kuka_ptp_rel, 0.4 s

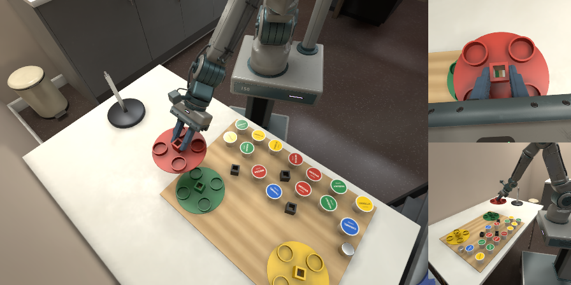R joints -8 23 -34 130 -40 -13 49, 536 -204 175, 58 -29 -76, -45 -90 0, 27. Torso joints 485. Base. Camera 862 5 743, -52 -16 -84, -26 97 -3

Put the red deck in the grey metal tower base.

PTP_REL {A1 22.98, A2 -6.05, A3 10.92, A4 -0.73, A5 -28.51, A6 -0.51, A7 14.68}
GRIP(17.4)
